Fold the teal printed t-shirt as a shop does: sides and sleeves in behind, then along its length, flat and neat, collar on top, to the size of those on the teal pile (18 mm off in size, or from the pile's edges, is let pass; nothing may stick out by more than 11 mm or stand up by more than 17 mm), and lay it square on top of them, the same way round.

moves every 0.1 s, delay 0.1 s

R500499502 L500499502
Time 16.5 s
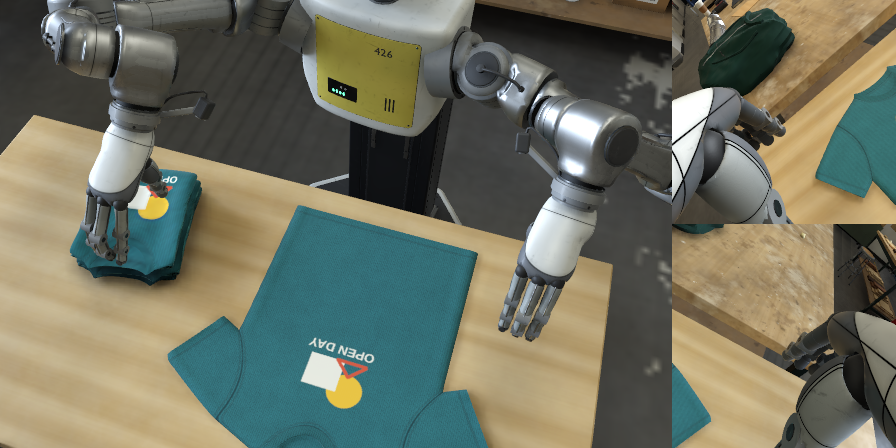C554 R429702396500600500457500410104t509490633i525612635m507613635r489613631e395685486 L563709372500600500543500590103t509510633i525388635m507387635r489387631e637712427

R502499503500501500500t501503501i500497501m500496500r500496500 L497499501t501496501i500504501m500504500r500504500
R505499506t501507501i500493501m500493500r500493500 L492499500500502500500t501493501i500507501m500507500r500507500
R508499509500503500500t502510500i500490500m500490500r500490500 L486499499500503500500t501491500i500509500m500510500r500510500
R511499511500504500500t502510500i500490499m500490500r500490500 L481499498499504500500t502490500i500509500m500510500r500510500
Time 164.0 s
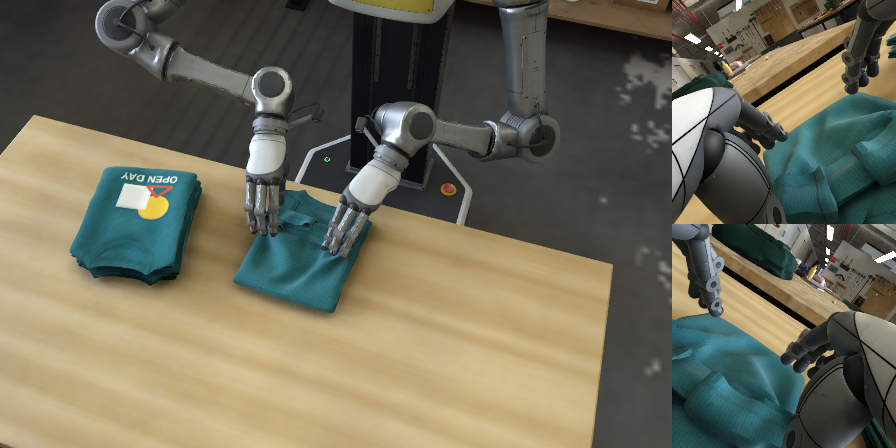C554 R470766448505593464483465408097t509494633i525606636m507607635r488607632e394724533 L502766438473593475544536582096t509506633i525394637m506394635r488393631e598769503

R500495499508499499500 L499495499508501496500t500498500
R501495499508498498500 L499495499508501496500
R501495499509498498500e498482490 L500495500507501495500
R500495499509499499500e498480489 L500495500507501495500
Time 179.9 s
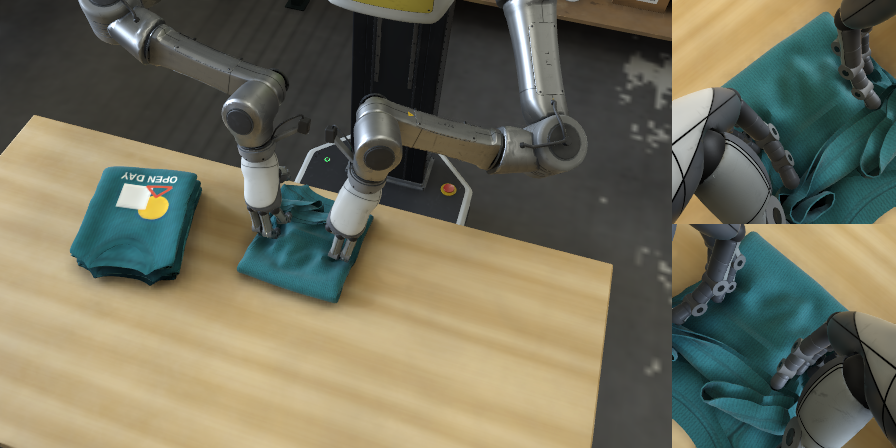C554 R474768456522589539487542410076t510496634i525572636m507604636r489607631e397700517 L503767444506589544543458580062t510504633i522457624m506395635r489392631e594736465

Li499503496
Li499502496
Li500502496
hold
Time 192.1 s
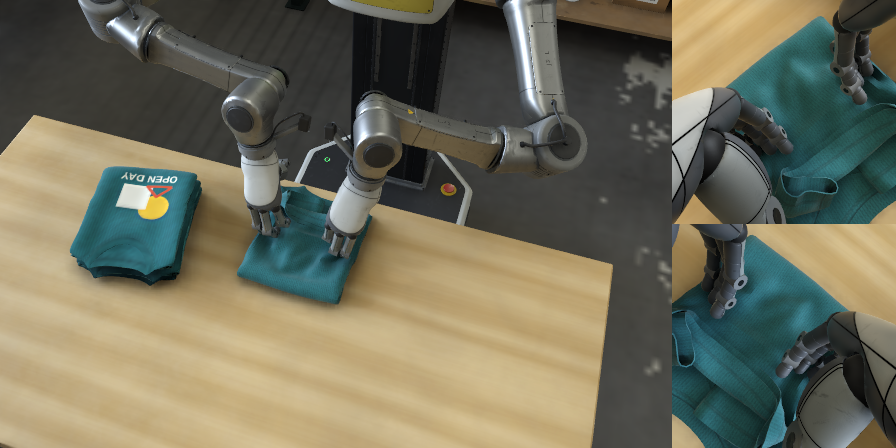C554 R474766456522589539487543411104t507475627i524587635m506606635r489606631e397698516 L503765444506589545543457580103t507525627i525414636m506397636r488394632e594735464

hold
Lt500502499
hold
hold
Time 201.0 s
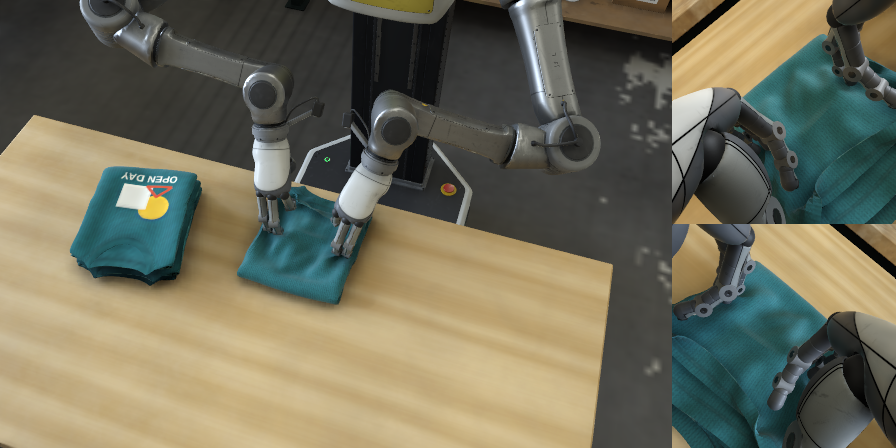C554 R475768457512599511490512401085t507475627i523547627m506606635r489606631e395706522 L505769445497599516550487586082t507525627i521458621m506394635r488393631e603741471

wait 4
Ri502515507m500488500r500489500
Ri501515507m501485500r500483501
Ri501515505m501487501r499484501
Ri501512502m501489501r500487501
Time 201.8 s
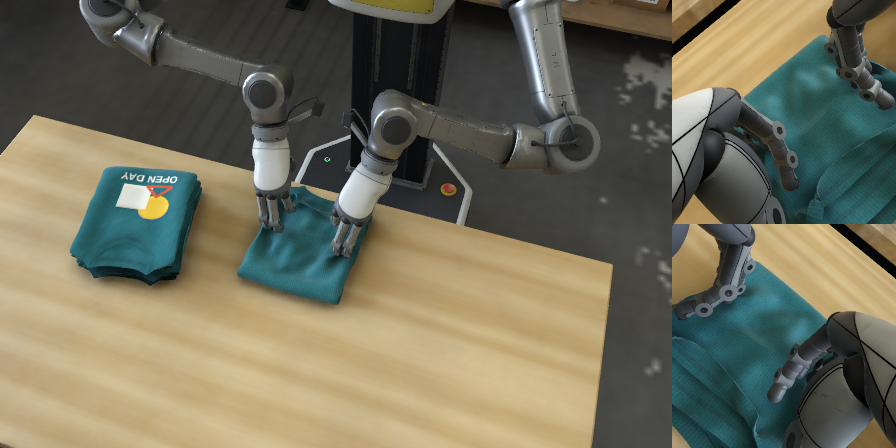C554 R475768457512599511490512401086t507475627i524561634m507594635r489593632e395706522 L505769445497599516550487586082t507525627i521458621m506394635r488393631e603741471

Rm500489501r500487500
Rm500489500r500487500
Rm499488499r500487499
Rm500489499r500491499
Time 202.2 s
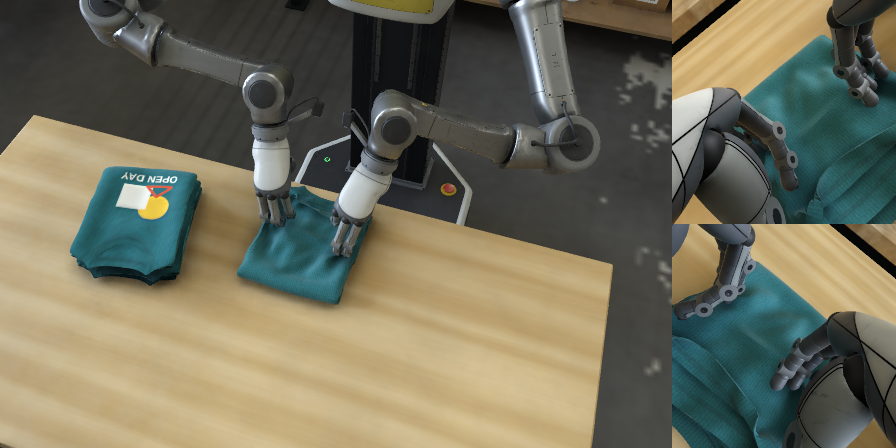C554 R475768457512599511490512401084t507475627i525571635m507580636r488576632e395706522 L505769445497599516550487586082t507525627i521458621m506394635r488393631e603741471

hold
Rm500497500
hold
hold
Li506487508m500515500r500515501
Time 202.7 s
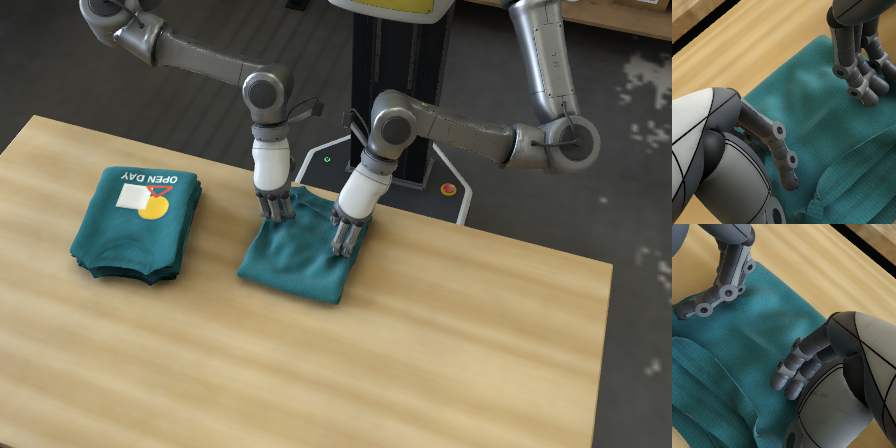C554 R475768457512599511490512401080t507475627i525571635m507571635r488569631e395706522 L505769445497599516550487586082t507525627i521458621m506394635r488393631e603741471

Lm501514501r500517501
Li505486507m501512501r500516500
Li503485506m501511501r500514500
Li501487505m500512500r500512500
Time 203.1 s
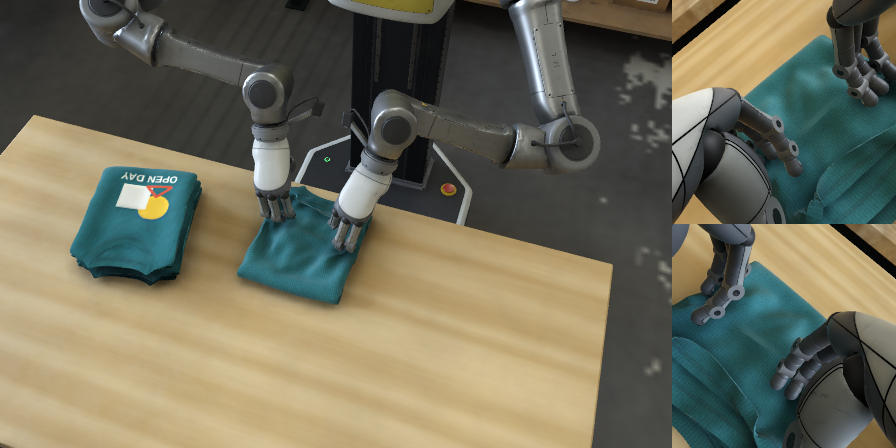C554 R475768457512599511490512401080t507475627i525571635m507571635r488569631e395706522 L505769445497599516550487586083t507525627i528440631m507411636r489414632e603741471

Li499490504m500512500r500512500
Li497495502m499512499r500512499
Li497497501m499509499
Lm500505499
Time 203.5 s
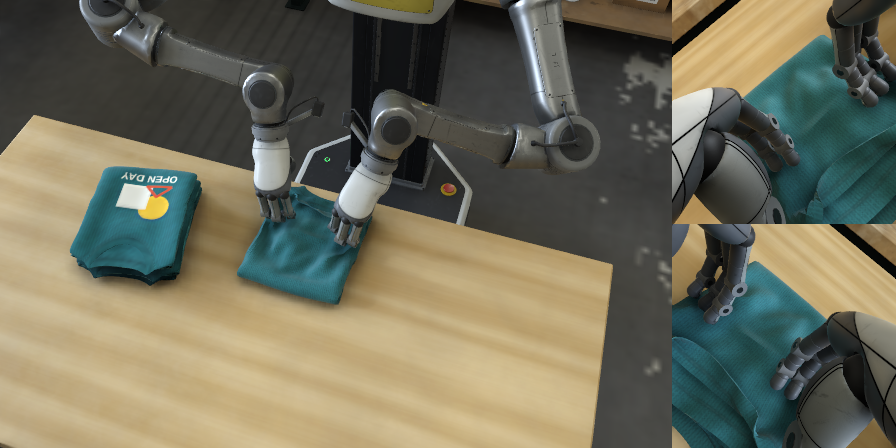C554 R475768457512599511490512401080t507475627i525571635m507571635r488569631e395706522 L505769445497599516550487586080t507525627i526430635m506427636r489430631e603741471

hold
hold
R502499501 L500499501
R503500501501499501500 L499499502500501500500
R504501502 L499500503500501499500
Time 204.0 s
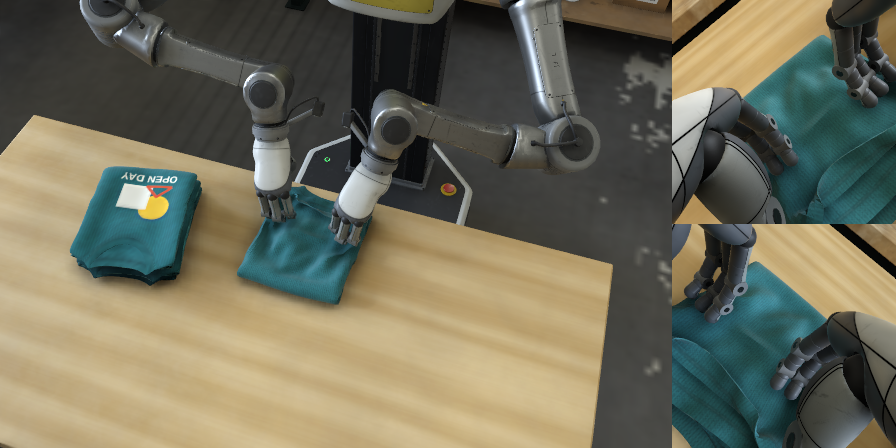C554 R476769457511599512490513401080t507475627i525571635m507571635r488569631e395706521 L504769445498599516550487586080t507525627i525429635m507429635r489431631e603741470

R504501502501499501500 L499501504500501498500
R505501503501498501500 L498501506501502498500
R507501504502497501500 L498501507501503498500
R507501507503497502500 L499501509501503498500
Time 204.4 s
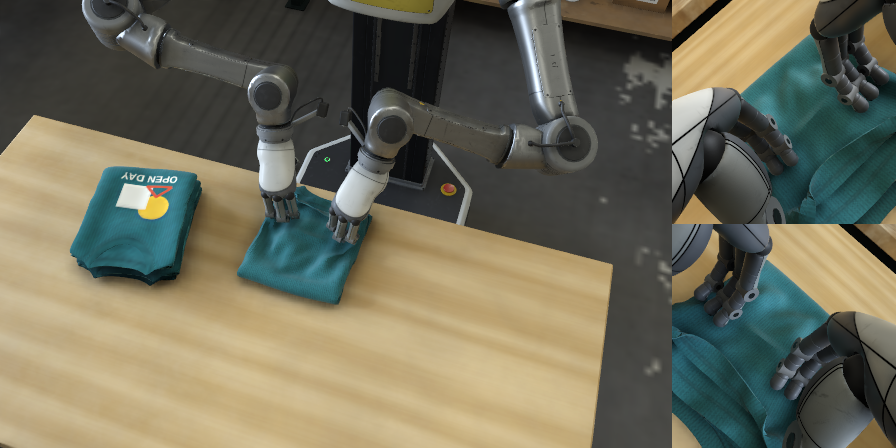C554 R478769458510599514493515401080t507475627i525571635m507571635r488569631e397706519 L504769447501599517552485584080t507525627i525429635m507429635r489431631e602741470

R506501508502498502500 L500500510501503498500
R506500509501499501500 L502499511
R505499509 L503498511500500499500
R503498509 L504499511
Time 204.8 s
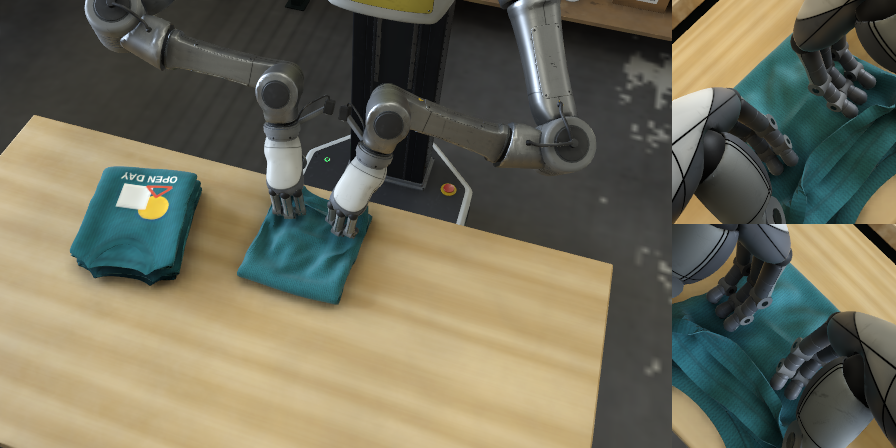C554 R480770461507598517495517402080t507475627i525571635m507571635r488569631e398706518 L504770451503598518554483583080t507525627i525429635m507429635r489431631e601741470

R502499509 L504499511
R503499510 L504499511
R503499510 L504499511
R502499510 L504499511
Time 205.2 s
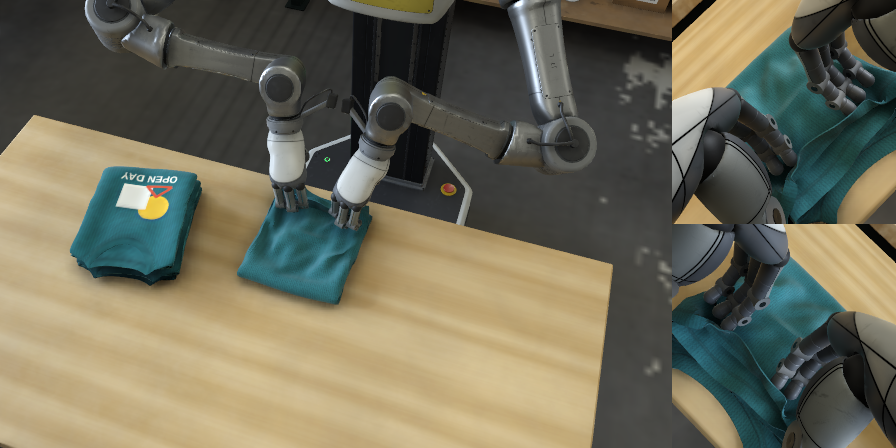C554 R481770465508598516494517402080t507475627i525571635m507571635r488569631e397707519 L506769456503598518554483583080t507525627i525429635m507429635r489431631e603743471

R502499510e499497500 L504500510
R503500510e499498500 L504500510
R503499510e499501501 L504499511
R502500509 L504500510e503499501
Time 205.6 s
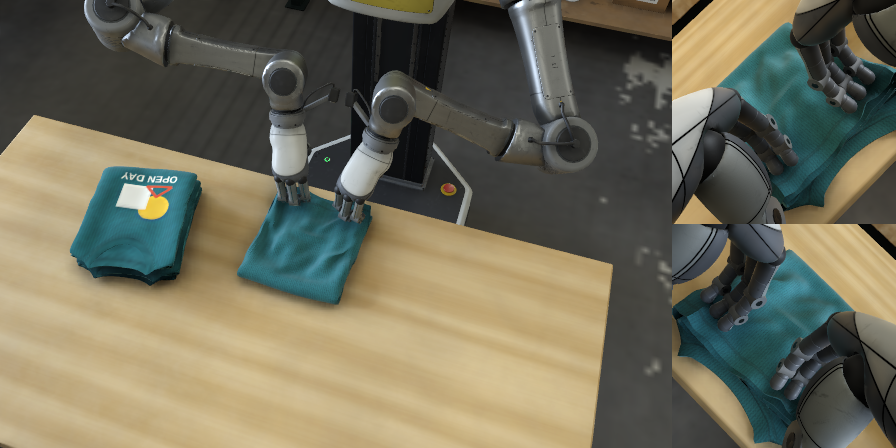C554 R482770469508598516495517402080t507475627i525571635m507571635r488569631e397707520 L507769460503598518554483583080t507525627i525429635m507429635r489431631e604744473

R501500508 L503500508
R501501507 L503501506
R501501506 L503501506
R501501505 L502500505
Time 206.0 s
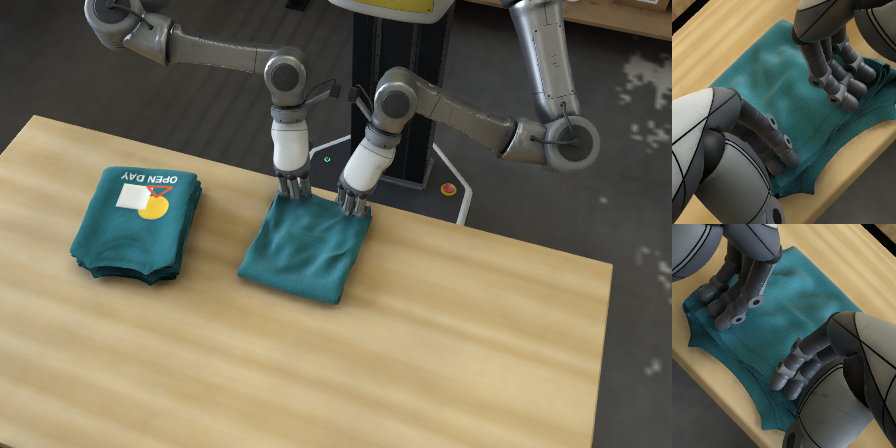C554 R482770472508598517494517402080t507475627i525571635m507571635r488569631e396708521 L509770463504598518554483583080t507525627i525429635m507429635r489431631e605744474

L502500503
R501500502 L501500502
hold
hold
R500499501
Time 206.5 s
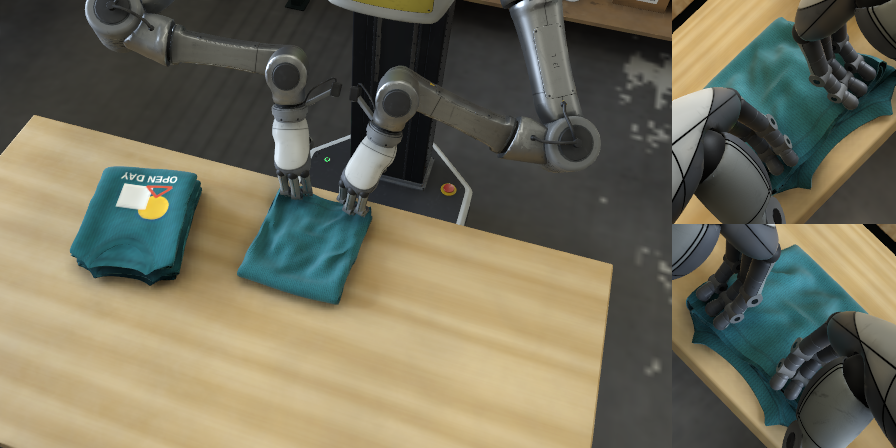C554 R483770473508598517494517402080t507475627i525571635m507571635r488569631e396709521 L509770463504598518554483583080t507525627i525429635m507429635r489431631e605744474

hold
R500496501 L500496501
R500492501 L500492501
R500487501 L500487501
R501485501 L501485501
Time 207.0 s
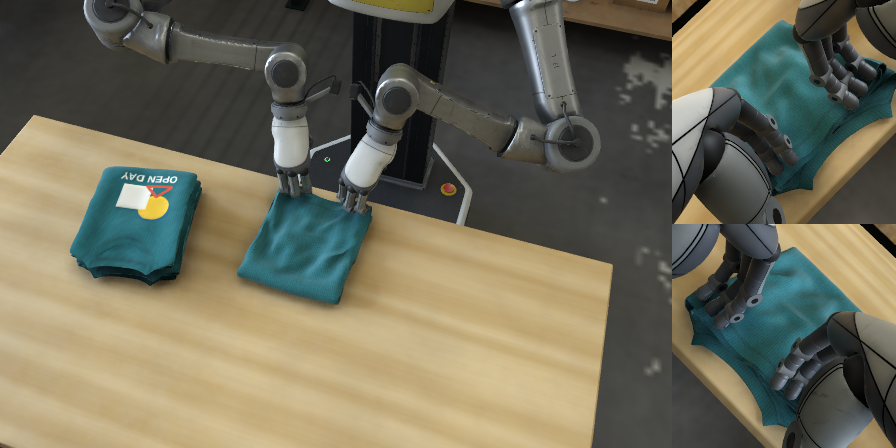C554 R482767473508598517494517402080t507475627i525571635m507571635r488569631e396707520 L509767463504598518554483583080t507525627i525429635m507429635r489431631e605743473

R500488500497500501500 L501488500497499501500
R498493497494501502500 L500493497494499502500
R494497492491502503500 L499497490492498503500
R490500486490503503500 L497500482490497504500
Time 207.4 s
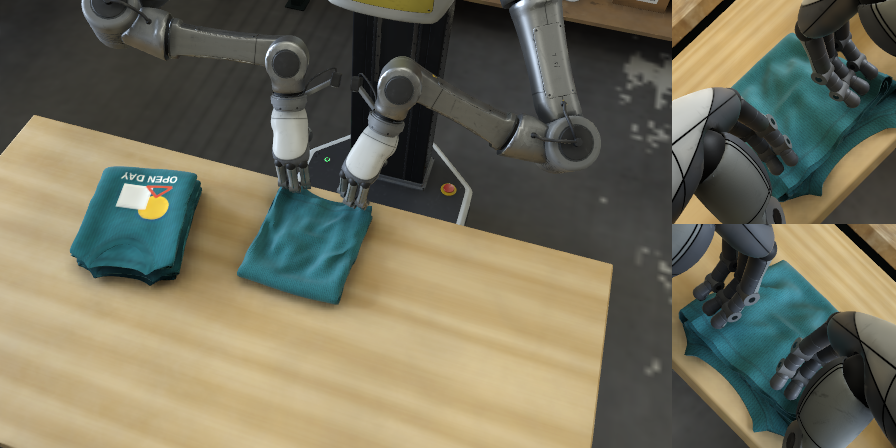C554 R481764470505600508493509401080t507475627i525571635m507571635r488569631e396707521 L509764461501599510552491585080t507525627i525429635m507429635r489431631e605743472

R486503481490503503500 L497503477490497504500
R483505477490503503500e497504505 L496505474490498503500
R483505476491502503500 L496505471491498503500
R483505476493502502500 L496506472493498503500e503498499
